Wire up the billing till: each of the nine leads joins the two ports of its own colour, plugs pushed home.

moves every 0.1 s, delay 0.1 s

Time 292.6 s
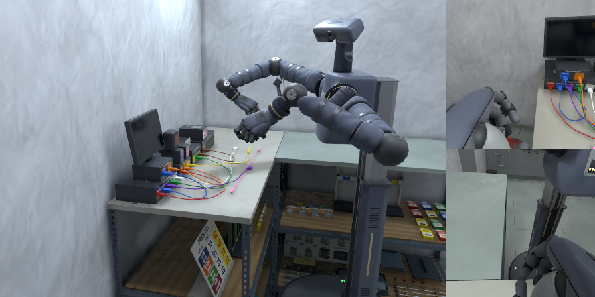C516 R538600739529586541582500443000t518539604i520551605m506545563r490543557l478542551e567541766 L523584567488586549597500525015t517474606i517431608m506457574r490460566l479460559e616576513

Rt500501502
Rt499502502r500498508
Rt500504501
R502499500t500495500i499508500
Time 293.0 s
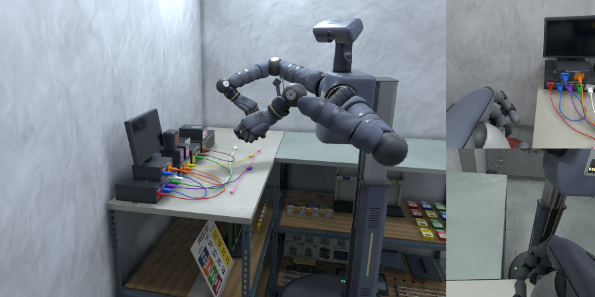C516 R538601739529586541582500443000t518540606i519552608m507544574r490540566l479539559e567541766 L523584568488586549597500525015t517474606i517431608m506457574r490460566l479460559e616576513

R505498499t500487501i498515500
R510496498t500487501
R514494497
R518492495t500497499
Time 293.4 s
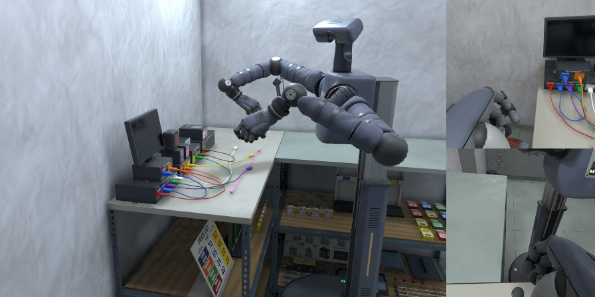C516 R542599738529586541582500443012t518528608i517567608m507544574r490540566l479539559e569541768 L523584568488586549597500525015t517474606i517431608m506457574r490460566l479460559e616576513

R523491494
R522491495
R513495498
hold
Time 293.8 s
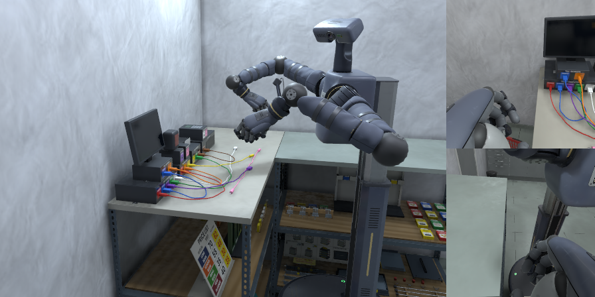C516 R550596736528586542582500443013t518527606i517567608m507544574r490540566l479539559e574540771 L523584567488586549597500525015t517474606i517431608m506457574r490460566l479460559e616576513

hold
hold
hold
R501500499
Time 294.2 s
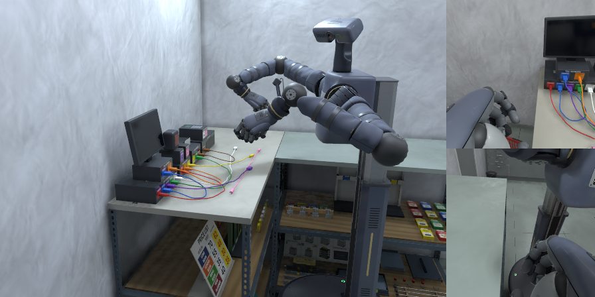C516 R550596736529586541582500443013t518527606i517567608m507544574r490540566l479539559e575540772 L523584567488586549597500525015t517474606i517431608m506457574r490460566l479460559e616576513

hold
hold
hold
B500500506
B500500520
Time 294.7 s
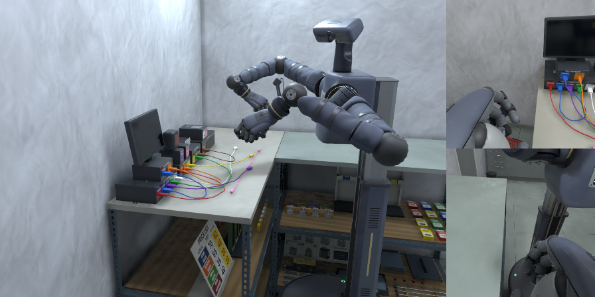C516 R550596735529586541582500443013t518527606i517567608m507544574r490540566l479539559e575540772 L523584568488586549597500525015t517474606i517431608m506457574r490460566l479460559e616576513

R500499499 L501500499 B500500537
B500500552
R499499497 B500500561
L501500498 B500500565
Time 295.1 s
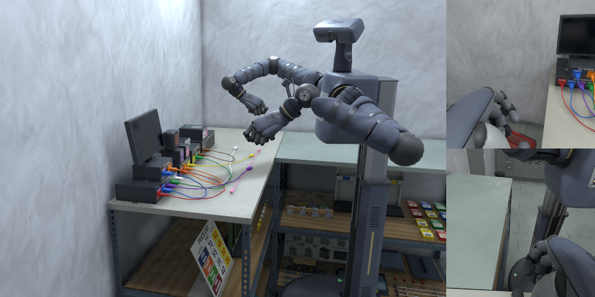C516 R542596727525586544588500452013t518527606i517567608m507544574r490540566l479539559e562540765 L532584557483587547594500534015t517474606i517431608m506457574r490460566l479460559e630576512

B500500563
B500500556
B500500545
B500500530
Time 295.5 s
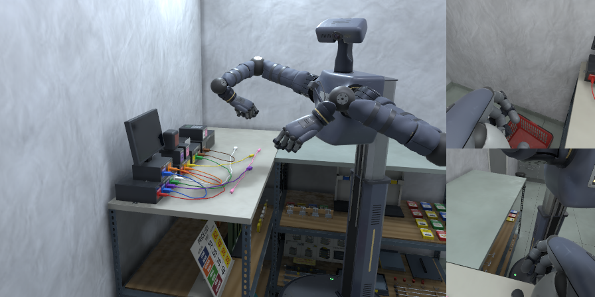C516 R527596706515586548596500471013t518527606i517567608m507544574r490540566l479539559e537540747 L553584538473586543585500553015t517474606i517431608m506457574r490460566l479460559e661577515

R500500502 L499500501 B500500513
L498500502
hold
hold
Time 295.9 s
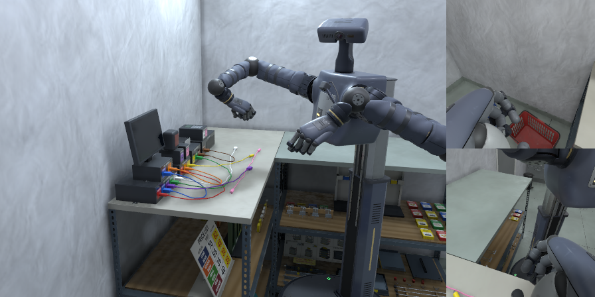C516 R525596702513586549597500475013t518527606i517567608m507544574r490540566l479539559e535540745 L557584535472586542583500556015t517474606i517431608m506457574r490460566l479460559e664576516

R501500500
hold
hold
hold
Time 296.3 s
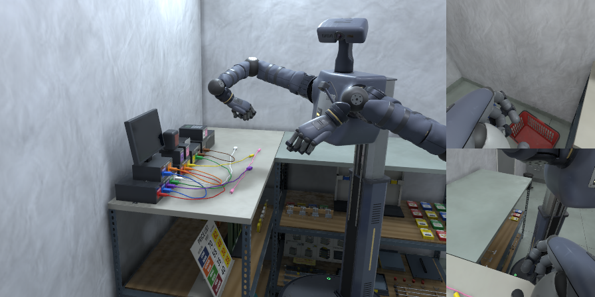C516 R525596702513586549597500475013t518527606i517567608m507544574r490540566l479539559e535540745 L557584535472586542583500556015t517474606i517431608m506457574r490460566l479460559e663576516

R501518515500506500500
R503536530500511500500
R504543536500513500500
R504542535499513501500
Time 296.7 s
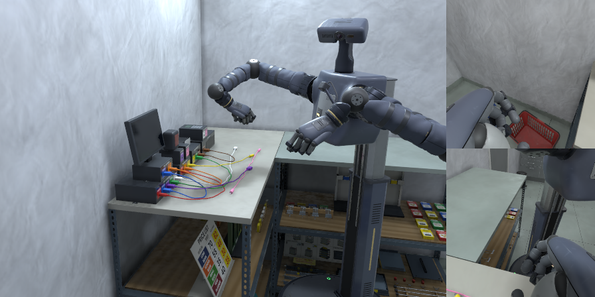C516 R526606711519586547593499464013t518527606i517567608m507544574r490540566l479539559e540546753 L557584535472586542583500556015t517474606i517431608m506457574r490460566l479460559e663576516

R504541534499513501500
R504541533500513500500
R504541533500513500500
R504542532500513501500
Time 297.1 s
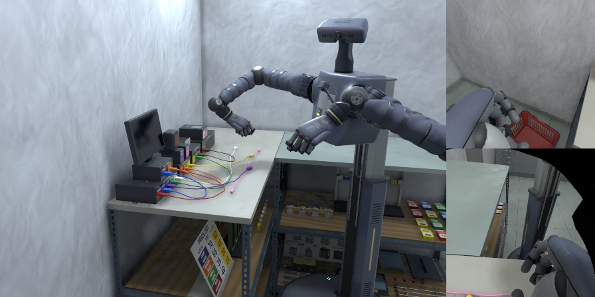C516 R528622724526587543585499448013t518527606i517567608m507544574r490540566l479539559e546553760 L557584535472586542583500556015t517474606i517431608m506457574r490460566l479460559e663576516

R502543525500513501500
R501540516500511500500
R501525507500507500500
R500508501500502501500
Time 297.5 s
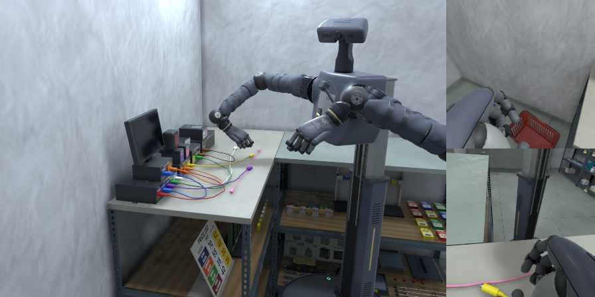C516 R529641735534586537574499432013t518527606i517567608m507544574r490540566l479539559e549560762 L557584536472586541583500556015t517474606i517431608m506457574r490460566l479460559e663576516

hold
hold
hold
hold
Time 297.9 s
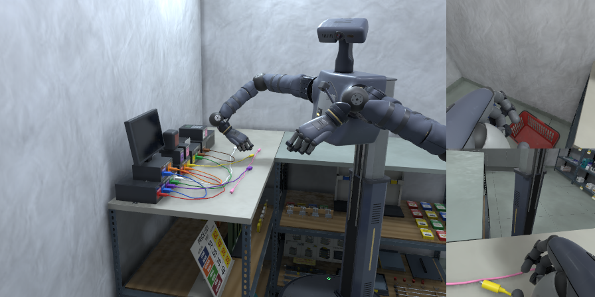C516 R529643735534587536572500431013t518527606i517567608m507544574r490540566l479539559e549560763 L557584535472586542583500556015t517474606i517431608m506457574r490460566l479460559e663576516

R508509509
R516519517500499500500e512511508
R517523518e512512508
R514523516500499500500
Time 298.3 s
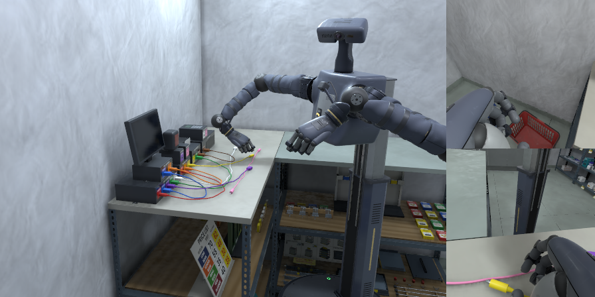C516 R534649740534587536573500432013t518527606i517567608m507544574r490540566l479539559e553564765 L557584535472586542583500556015t517474606i517431608m506457574r490460566l479460559e663576516

R508520509
R503515503
R501508500
hold
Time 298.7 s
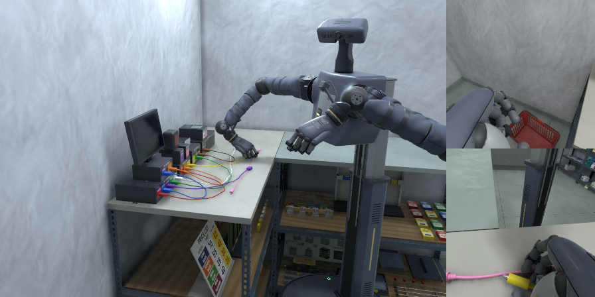C516 R537656743534586537574500432013t518527606i518567607m507544574r490540566l479539559e553566765 L557584535472586542583500556015t517474606i517431608m506457574r490460566l479460559e663576516

hold
Ri499501501
Rt500504500i500497501
Rt500505500i500496501
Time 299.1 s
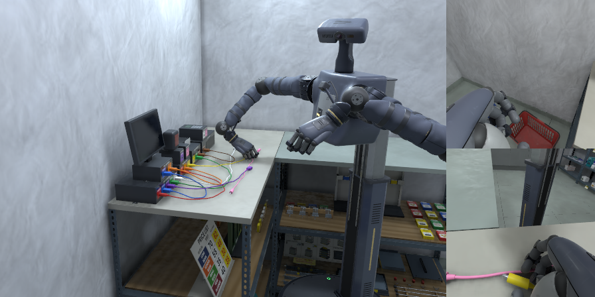C516 R537656743534587537574500432013t518527606i518566607m507544574r490540566l479539559e553566765 L557584535472586542583500556015t517474606i517431608m506457574r490460566l479460559e663576516

hold
Rt500503500i500501501
hold
hold
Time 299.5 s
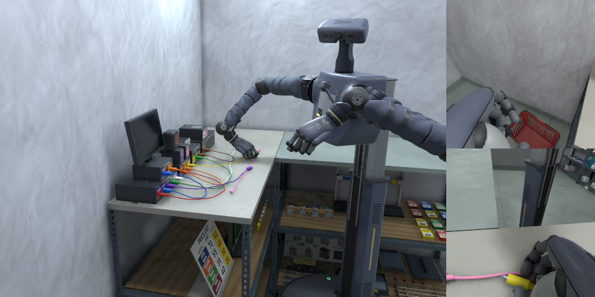C516 R537656743534587537574500432007t518532606i518564607m507544574r490540566l479539559e553566765 L557584535472586542583500556015t517474606i517431608m506457574r490460566l479460559e663576516

Rt500502500
R500501501
Rt500502500
Rt500502500
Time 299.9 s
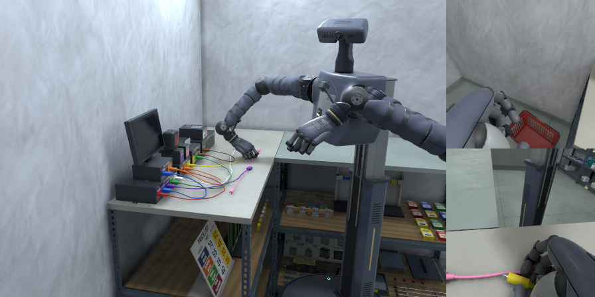C516 R537656743534587537574500432005t518534607i518565607m507544574r490540566l479539559e553566765 L557584535472586542583500556015t517474606i517431608m506457574r490460566l479460559e663576516

hold
hold
Rt500501500
Rt500501500
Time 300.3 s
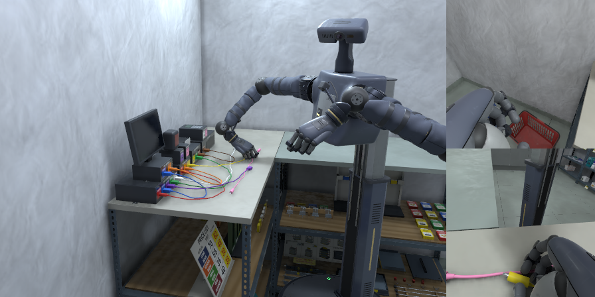C516 R537656743534587537574500432004t518536607i518565607m507544574r490540566l479539559e553566765 L557584535472586542583500556015t517474606i517431608m506457574r490460566l479460559e663576516

Rt500501500
Rt500498499i500499500
Rt500500498i500497499m500500498r500501498l500501499
Rt500501500i500496501m499500500r500501500l500501500
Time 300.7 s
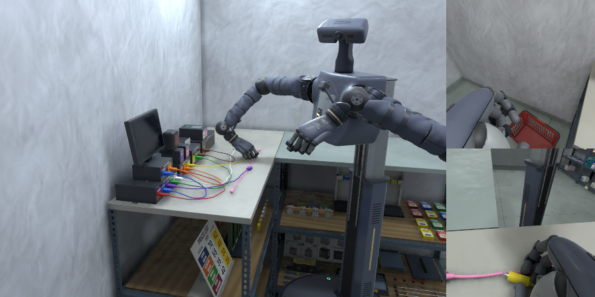C516 R537656743534587537574500432004t518536606i518565607m507544574r490540566l479539559e553566765 L557584535472586542583500556015t517474606i517431608m506457574r490460566l479460559e663576516

hold
Ri500497501m500500501r500500501l500500501
Ri500496500
Rt500496500i500495500
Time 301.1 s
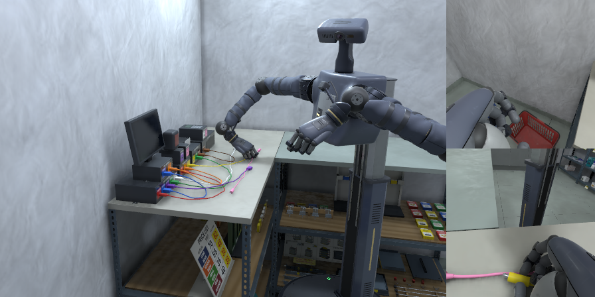C516 R537656743534587537574500432001t518537606i518562607m506544574r490541566l479539559e553566765 L557584535472586542583500556015t517474606i517431608m506457574r490460566l479460559e663576516

Rt500498499i500499500
Rt500502498i500497499m500500499r500500499l501500499
Rt501507497i501495498m500500497r500500497l501500497
Rt501508496i501494497
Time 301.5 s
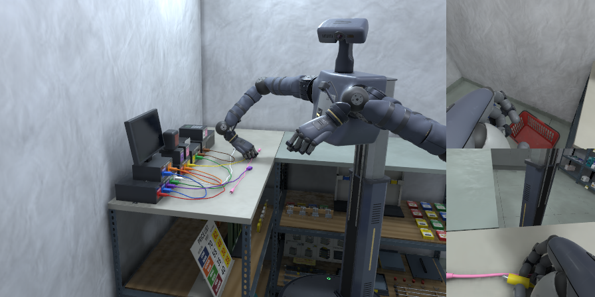C516 R537656743534587537574500432002t518535606i518560607m506544574r490541566l479539560e553566765 L557584535472586542583500556015t517474606i517431608m506457574r490460566l479460559e663576516

R499500501t501507497m500500497r500500497
R498495500m500500497r500500497l501500498
R497489498500499500500m500500497l501500498
R496482495500493499500t500504498i501496498m500500497r500500497l500500498
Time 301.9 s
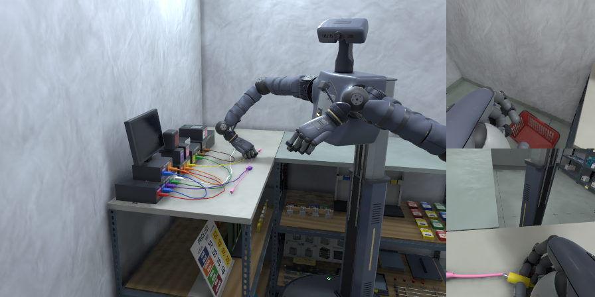C516 R536655743534587537574500432000t518536606i518559607m506544569r490541562l479539556e553565765 L557584535472586542583500556015t517474606i517431608m506457574r490460566l479460559e663576516

R495476494499487499500t500502499i501498499m500500497r500500497l500500498
R494474493499484499500m500500497l500500498
R494476492499482498500i500498499m500501498r500501498l500501498
R492479491499481498500
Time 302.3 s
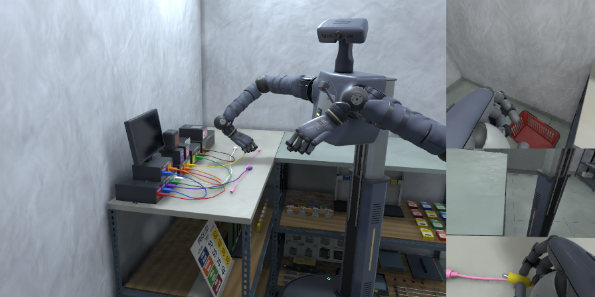C516 R534646741528587541584498446000t518536606i519560607m506544566r490540559l479539554e553563765 L557584535472586542583500556015t517474606i517431608m506457574r490460566l479460559e663576516

R489482490499482498500
R487486489499482498500r499501500l500501500
R486490487500482498500e480494484
R483495484500482498500
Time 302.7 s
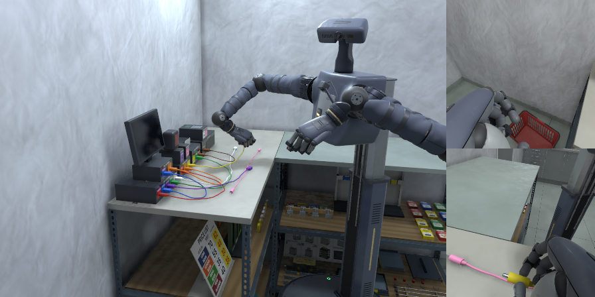C516 R529638737518587546596495472001t518536606i518560607m506545565r490541558l479541553e548561761 L557584535472586542583500556015t517474606i517431608m506457574r490460566l479460559e663576516

R481498483500482498500
R481499483500482498500
R481500482500482498500
R481500482500482498500
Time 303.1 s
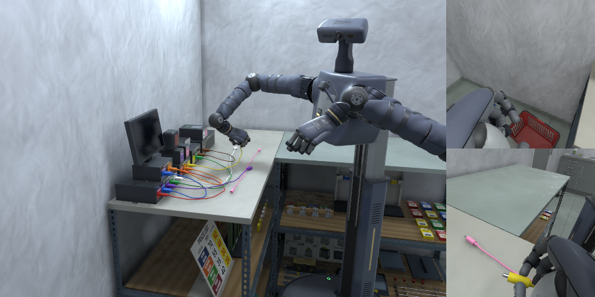C516 R521636730507587549600492499001t518536606i518560607m506545565r490542558l478541553e538560752 L557584535472586542583500556015t517474606i517431608m506457574r490460566l479460559e663576516

R481500483500481498500
R481500483500481498500
R480500483500482498500
R480500483500482498500
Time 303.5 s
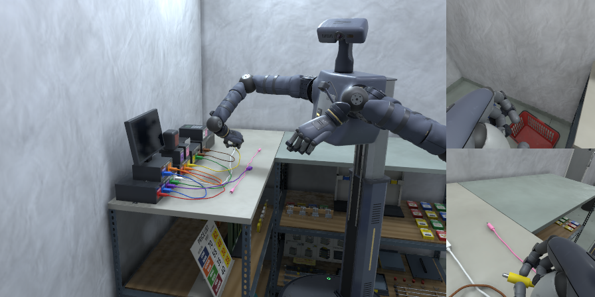C516 R512636722496587550595489528001t518536606i518560607m506545565r490542558l478541553e530560741 L557584535472586542583500556015t517474606i517431608m506457574r490460566l479460559e663576516

R481500483501482499500
R481500483501482499500
R480500483501481498500
R480500483501481499500
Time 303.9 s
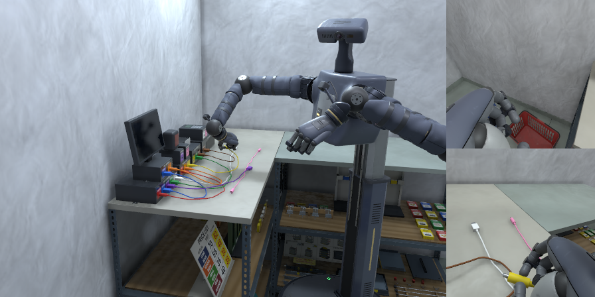C516 R502637714484586548584486553001t518536606i518560607m506545565r490542558l478541553e525560731 L557584535472586542583500556015t517474606i517431608m506457574r490460566l479460559e663576516

R481500483501482499500
R481502485501482499500e493496481
R482505488501482499500
R483509492502482499500
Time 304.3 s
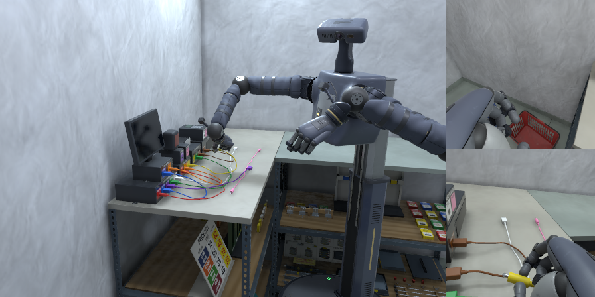C516 R493637707473586543565483574001t518536606i518560607m506545565r490542558l478541553e521559722 L557584535472586542583500556015t517474606i517431608m506457574r490460566l479460559e663576516

R485513495502482499500
R486517499501481499500
R486520503501481499500i501497499
R484520505502484500500t500503499r500501499
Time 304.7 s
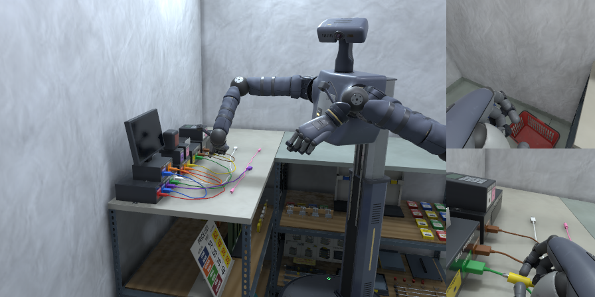C516 R485644704462586535538479590001t518536606i518560607m506545565r490542558l478541553e520561718 L557584535472586542583500556015t517474606i517431608m506457574r490460566l479460559e664576516

R481518506501487500500t500504498i501496498m500500499l500500499
R479512505500492500500i500495498m500500498r500501498
R480505505500497500500t500505497
R488501503t500505498l500501499e501504502
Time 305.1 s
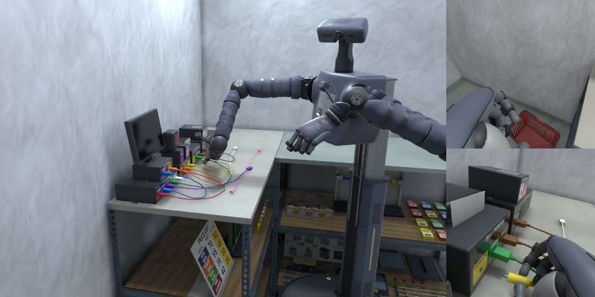C516 R477650706458585530523478595001t518536606i519559607m506545564r490543557l478541552e520563717 L557584535472586542583500556015t517474606i517431608m506457574r490460566l479460559e664576516

Rt500502499i500498499
Rm500500501l501500500
Rr500500501l501499501
Ri500497499
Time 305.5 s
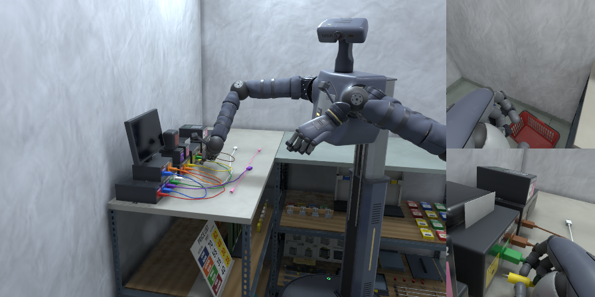C516 R474651707457585530522478595001t518536606i518559607m507545563r490543556l478542551e520565717 L557584535472586542583500556015t517474606i517431608m506457574r490460566l479460559e663576516

R498500500501500501500
R496500499
R494500500
R493499501
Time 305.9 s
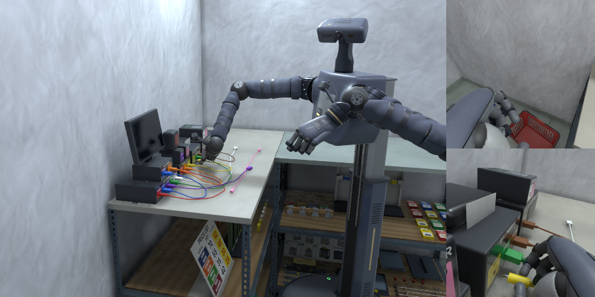C516 R473651706457585531523477595001t518536606i518559608m506545564r490543557l478541552e520565716 L557584535472586542583500556015t517474606i517431608m506457574r490460566l479460559e663576516

R493499502
R494500502
R495500501
R496500501
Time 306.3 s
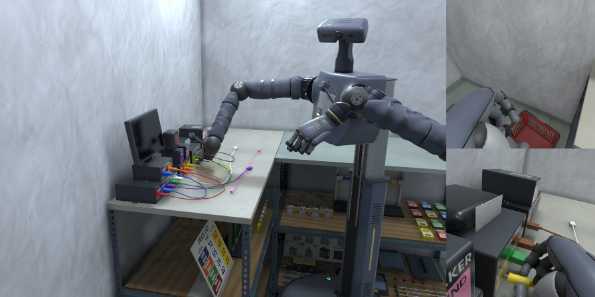C516 R470650707457585531523477595001t518536606i518559608m506545564r490543557l478541552e520565716 L557584535472586542583500556015t517474606i517431608m506457574r490460566l479460559e663576516

R497500501
R498500501t501504499i501496498m500500501
Rt501503499i501497498
hold
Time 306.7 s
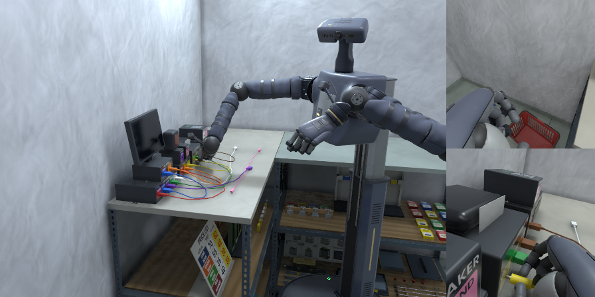C516 R469650707457585531523477595001t517536606i518559608m506545564r490543557l478541552e520565716 L557584535472586542583500556015t517474606i517431608m506457574r490460566l479460559e663576516

hold
R497500500t501504499i501496498
R494500501t501506498i501494497e501505502
R494500501t502510495i502490495m500500499e501508503
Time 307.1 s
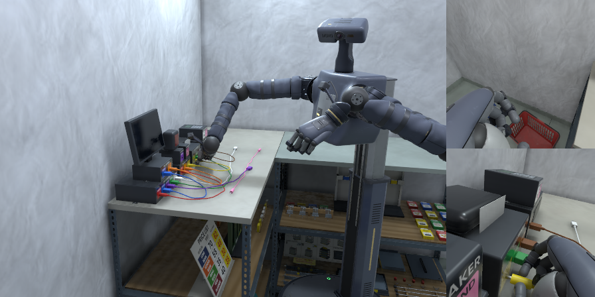C516 R468650707457585531523477595001t518536606i519559608m506545565r490543557l478541552e520566716 L557584535472586542583500556015t517474606i517431608m506457574r490460566l479460559e663576516

R494500502t502514492i502487492e501505502
R493501502t503516491i502485491m500500498r500500499l500501499e500503499
R493500501t504517489i503484489e499502497
R494500501t504519488i503482488e500501499
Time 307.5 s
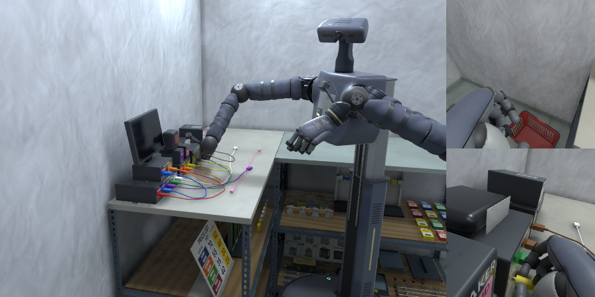C516 R466651708457585531523477595000t517537606i519559608m506545564r490543557l478541552e520568716 L557584535472586542583500556015t517474606i517431608m506457574r490460566l479460559e663576516

R494500500i503481487
Rt504519488
R497499500
R500499500
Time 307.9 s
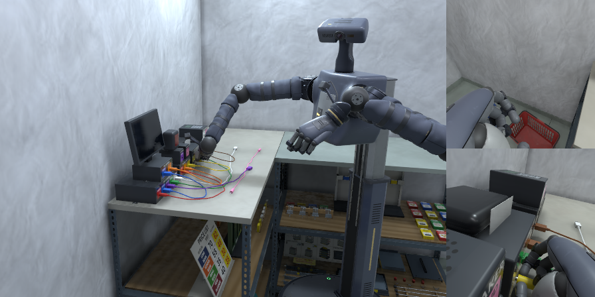C516 R465651708457585531523477595000t516537605i518559608m506545563r490543556l478542551e520568716 L557584535472586542583500556015t517474606i517431608m506457574r490460566l479460559e663576516

R502499500
R503499500
Rt505518489i504482488r500501499
Ri504482487
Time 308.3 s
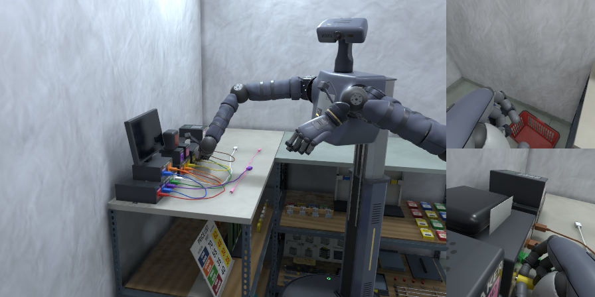C516 R466651708457585531523477595000t517537606i518559608m506545563r490543556l478542551e520568716 L556584535472586542583500556015t517474606i517431608m506457574r490460566l479460559e663576516

Rt504519487i504481486
Rt503516490i503485489
R502499499t501507497i501494497
R503499499t499499500i499500500
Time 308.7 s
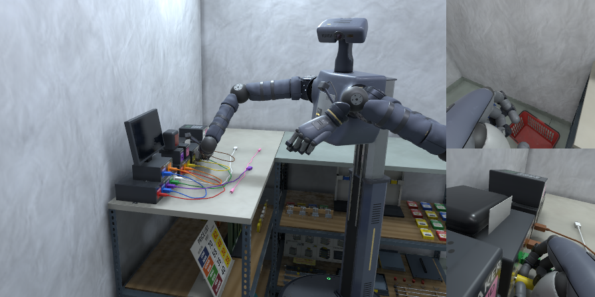C516 R466651708457585531523477595000t518537606i519559608m506545563r490543556l478542551e520568716 L557584535472586542583500556015t517474606i517431608m506457574r490460566l479460559e663576516

R507499498t499498500i498502500
R513501497t499496500i499504500
R516503497500500501500t500495501i500504500
R516503497t500496500i500503500
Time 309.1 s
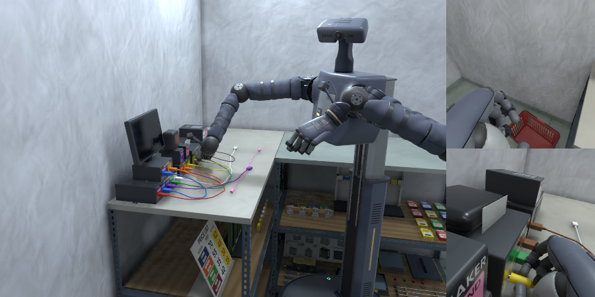C516 R469651707457585531523477595003t517535606i518561608m506545563r490543556l478542551e520568717 L557584535472586542583500556015t517474606i517431608m506457574r490460566l479460559e663576516

R510502498m500499502r500499502l500499501
R504501499m500499506r500498505l501498503
Rt500499500m500498507r500499504l501498506
Rm500499507r500498506l500499504
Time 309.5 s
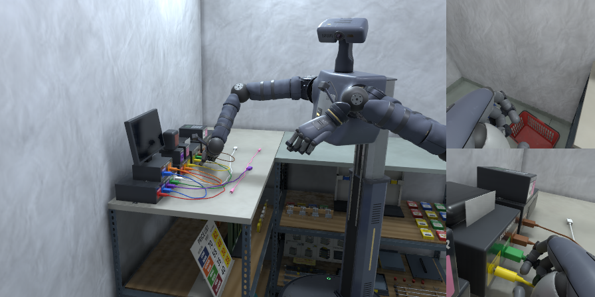C516 R473652706456584531523477595008t517531606i518564608m506544565r490542558l478541552e521568718 L557584535472586542583500556015t517474606i517431608m506457574r490460566l479460559e663576516

Rt500503500i500496499m500500506r500498506l500499505
Rt500505500i500494500
Rr500500503
Ri501495500l501500501
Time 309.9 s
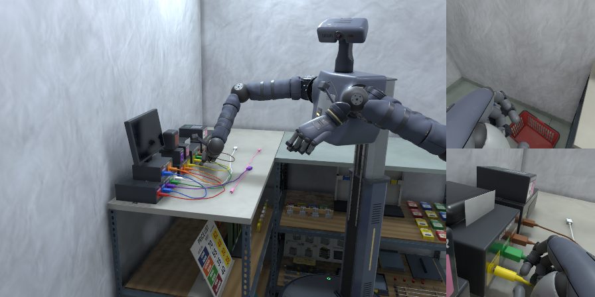C516 R474652706456584531523477595004t517533606i518561608m507543573r490540565l478539558e521568718 L557584535472586542583500556015t517474606i517431608m506457574r490460566l479460559e663576516

Ri501494500
Rt500501500
Rt500502500i500500499
Rt500503500
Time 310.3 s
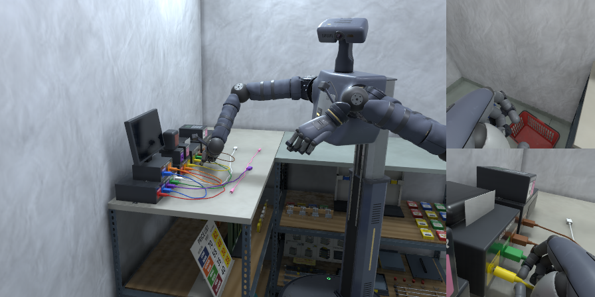C516 R474652706456584531523477595000t517536606i519555609m507543574r490540566l479539559e521568718 L557584535472586542583500556015t517474606i517431608m506457574r490460566l479460559e663576516

Rt500500499i500497498
Rt501504497i501492497m500500498r500500498l500500499
Rt501509494i502487494m500500497r500500497l500500497
Rt502512493i503487493m500500497l501500497
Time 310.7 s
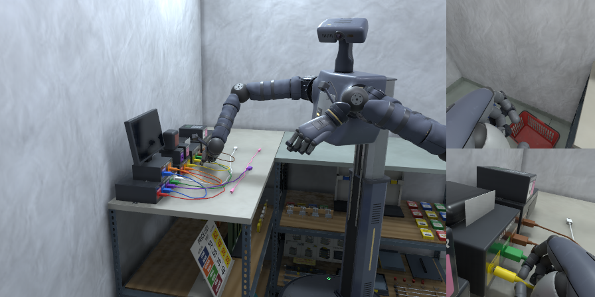C516 R474652706456584531523477595000t517537606i519554607m507543574r490540566l479539559e521568718 L557584535472586542583500556015t517474606i517431608m506457574r490460566l479460559e663576516

R499500500m500500497r500500497
R497500500i501487492m500500497r500500497l501501498
R495499500t501510495i502489494m500500497l500500498
R493499500t501511494i502488493m500500497r500500497l500500498
